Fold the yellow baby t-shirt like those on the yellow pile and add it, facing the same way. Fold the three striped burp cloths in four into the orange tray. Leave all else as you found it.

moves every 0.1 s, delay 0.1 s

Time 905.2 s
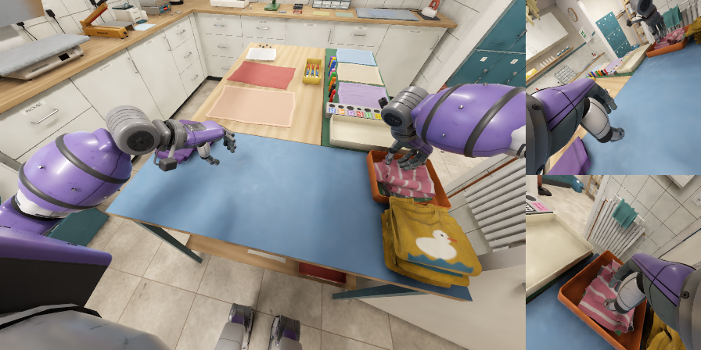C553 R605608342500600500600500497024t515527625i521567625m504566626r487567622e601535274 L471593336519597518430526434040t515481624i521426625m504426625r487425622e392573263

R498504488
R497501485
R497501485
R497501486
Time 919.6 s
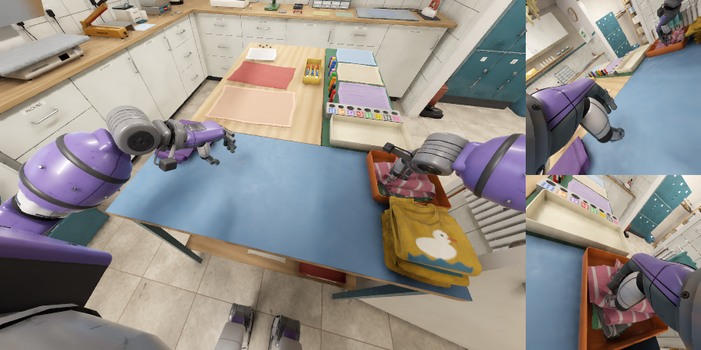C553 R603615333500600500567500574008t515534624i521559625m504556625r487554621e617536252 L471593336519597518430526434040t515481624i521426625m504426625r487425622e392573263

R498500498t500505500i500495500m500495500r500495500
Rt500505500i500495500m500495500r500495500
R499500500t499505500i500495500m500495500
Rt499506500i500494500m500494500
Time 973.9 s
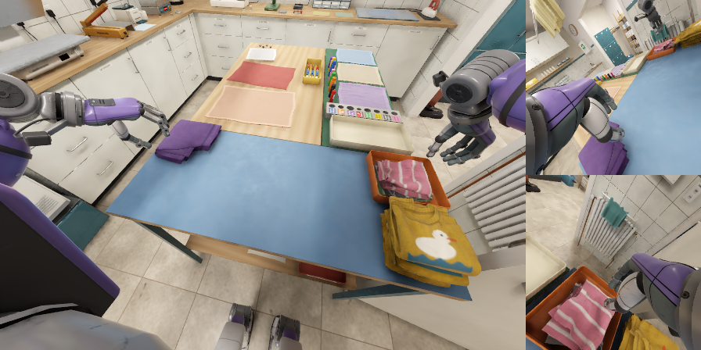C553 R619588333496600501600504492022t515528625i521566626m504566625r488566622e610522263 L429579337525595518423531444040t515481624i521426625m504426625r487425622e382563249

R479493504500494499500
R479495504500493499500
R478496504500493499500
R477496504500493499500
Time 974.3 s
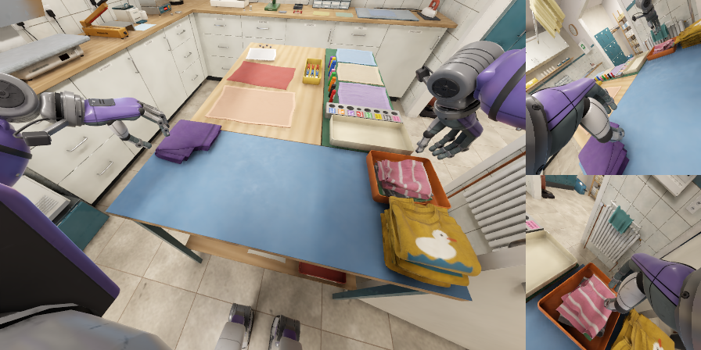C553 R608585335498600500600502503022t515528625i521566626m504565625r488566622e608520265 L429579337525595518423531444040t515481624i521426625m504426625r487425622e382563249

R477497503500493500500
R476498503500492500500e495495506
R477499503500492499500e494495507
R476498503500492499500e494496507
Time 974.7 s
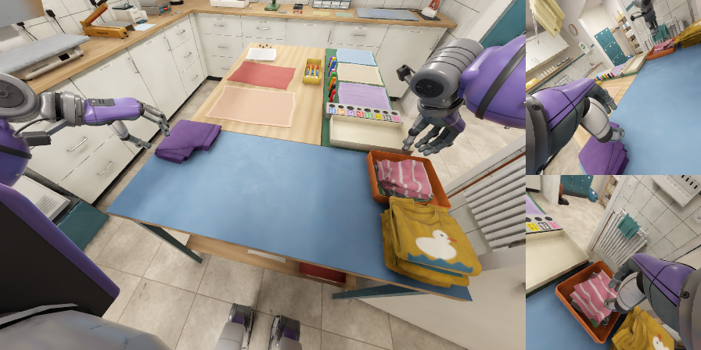C553 R599584336499600500599501512022t515528625i521566626m504565625r488566622e607519266 L429579337525595518423531444040t515481624i521426625m504426625r487425622e382563249

R475498503500492499500e494497506
R476500503500492500500e494498507
R485500502500495500500
hold
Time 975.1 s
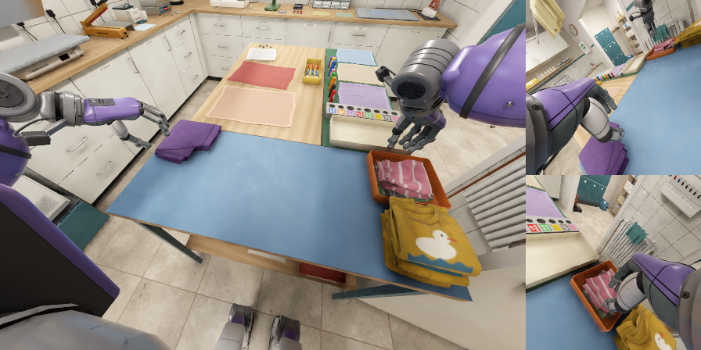C553 R589583337500600500597500524022t515528625i521566626m504565625r488566622e604517269 L429579337525595518423531444040t515481624i521426625m504426625r487425622e382563249

hold
hold
R491497498500496499500t500498500i500502500m500503500r500503500 L502499499500499500500t500503500i500497500m500497500r500497500
R481493496501492497500t500492500i500508500m500508500r500508500 L504498497500498500500t500509500i500491500m500491500r500491500
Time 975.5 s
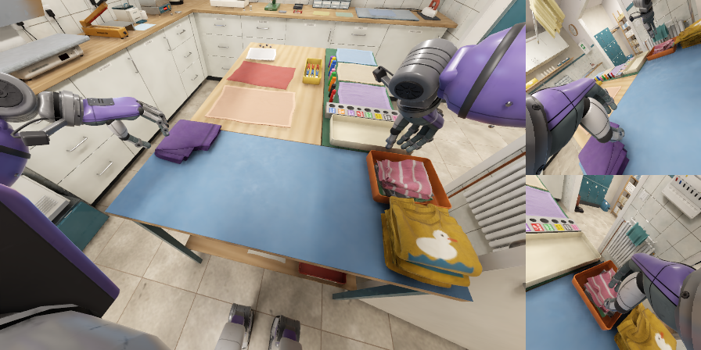C553 R589583337500600500597500525023t515528625i521566626m504566625r488566622e604517269 L429578337525595518423531444041t515481624i521426625m504426625r487425622e382563249

R476490495501490497500t500487500i500513500m500513500r500512500 L504498496500498499500t500514500i500486500m500486500r500486500
R476491494501490497500t500483500i500516500m500516500r500516500 L504499496501498499500t500517500i500483500m500483500r500483500
R478492494501490497500t500482500i500517500m500517500r500518500 L504499497501497500500
R478493493502490496500t500483500i500516500m500516500r500517500 L504498497500497500500t500507500i500494500
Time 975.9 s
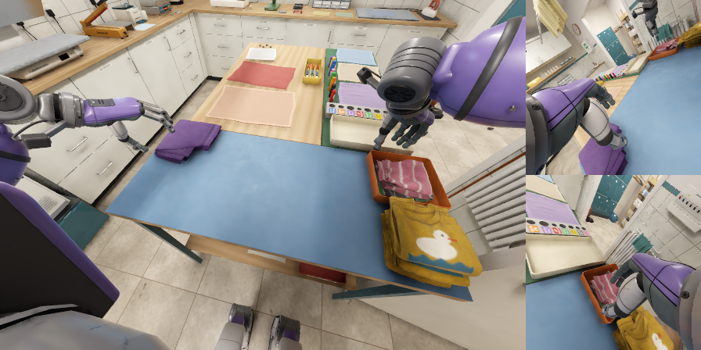C553 R579579335505600502592495538053t515513625i521581626m504581625r488581622e603515270 L431577335525595520425532442073t515497624i521409625m504409626r487409622e382564247

R479493493502489497500 L504497497500497500500
R480494493502489497500e496491501 L505498497
R481495492502489497500e496492501 L504498497500498499500
R481496492502489497500 L504498497500497499500
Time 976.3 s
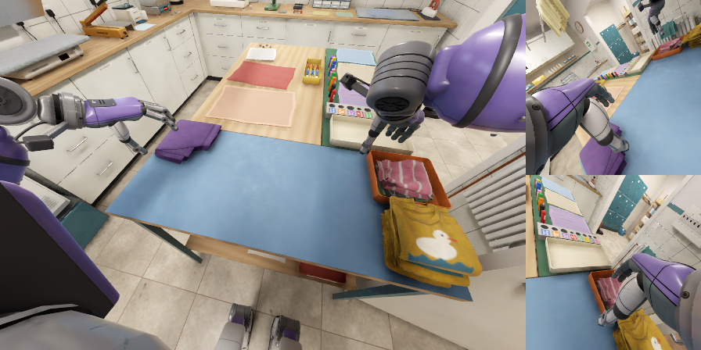C553 R571576332510599506585488552080t515499625i521594626m504594625r487595622e602513271 L433577334524595521428532439081t515501624i521405625m504405625r487405622e382565246

R483497491502490497500 L504498496500497500500
R484497491502489497500 L505498496501497500500
R484497490502489497500 L505498497
R484497490503489497500 L504498497500498500500
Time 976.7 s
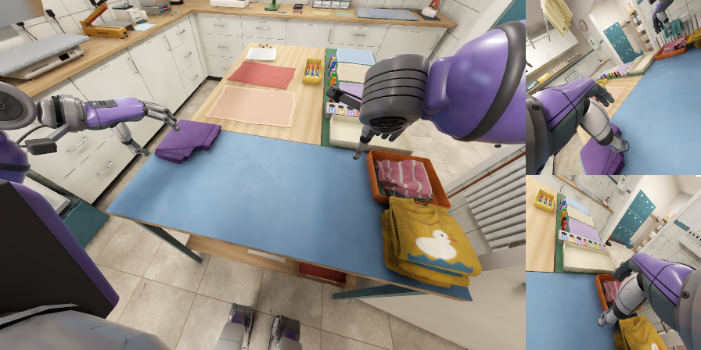C553 R563575329513599511574483564080t515499625i521594626m504594625r487595622e601511271 L435576333524594523431533436081t515501624i521405625m504405625r487405622e383566244

R484498489503488496500 L504498497500497500500
R485498489503488497500 L504498497500497499500
R485498488503489497500e499496500 L504498497500498499500
R486498488504489497500e500495499 L504498497501498500500
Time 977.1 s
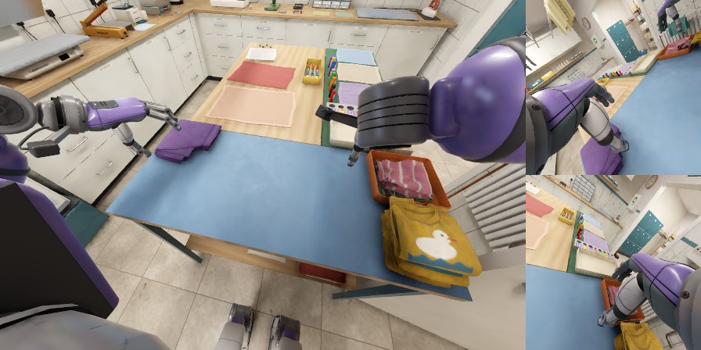C553 R556574323515597519560475576080t515499625i521594626m504594625r487595622e601509271 L436575331524594523433533433081t515501624i521405625m504405625r487405622e383567243

R486499488504488497500e500497499 L504498497501497500500
R487499487504488498500e500498498 L505497496500497500500
R488500487504488498500 L505498496500498500500
R489500489504488498500 L504498497500498499500
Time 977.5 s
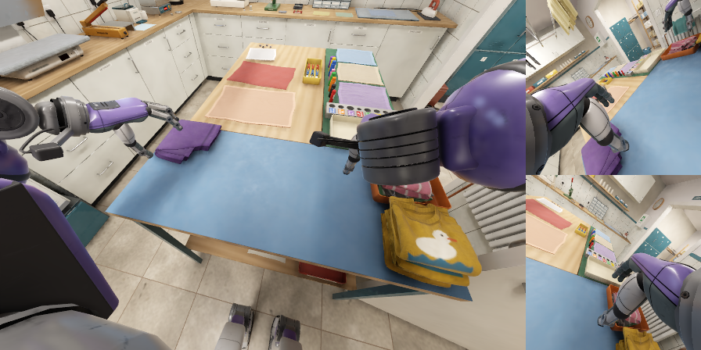C553 R551573319515595528545468584080t515499625i521594626m504594625r487595622e601509270 L438574330523594525436534431081t515501624i521405625m504405625r487405622e384568242

R493501493
L501500500500499500500
R500500500500500500500 L500500500
R500500500
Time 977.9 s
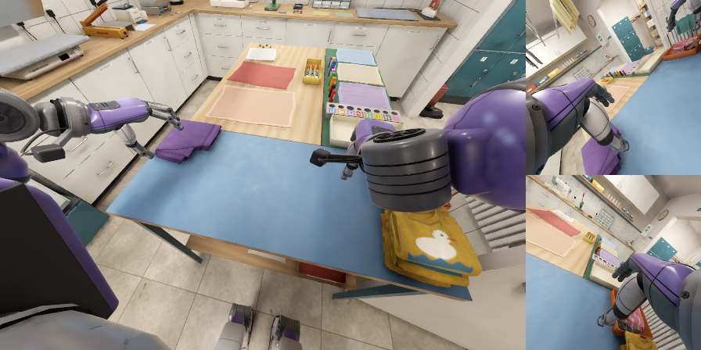C553 R549573317514594531539466586080t515499625i521594626m504594625r487595622e602509270 L439574330523594526437534430081t515501624i521405625m504405625r487405622e384568241

hold
hold
hold
hold
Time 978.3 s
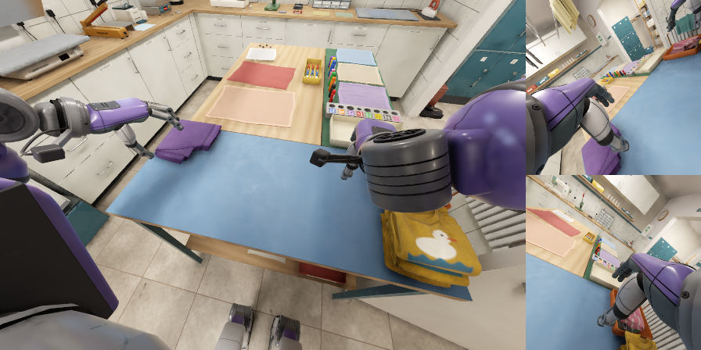C553 R549573317514594531539466586080t515499625i521594626m504594625r487595622e602509270 L439574330523594526437534430081t515501624i521405625m504405625r487405622e384568241

hold
hold
hold
hold
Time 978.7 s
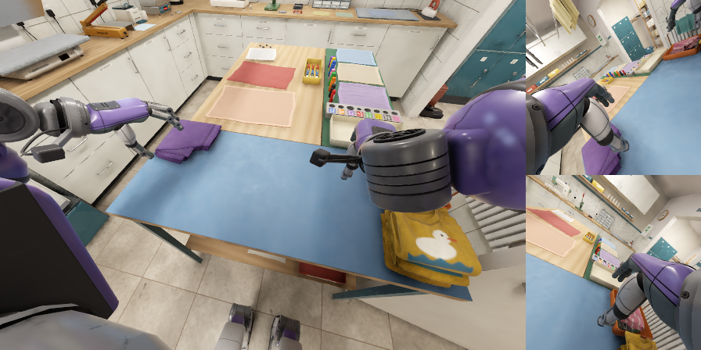C553 R549573317514594531539466586080t515499625i521594626m504594625r487595622e602509270 L439574330523594525437534430081t515501624i521405625m504405625r487405622e384568241

done
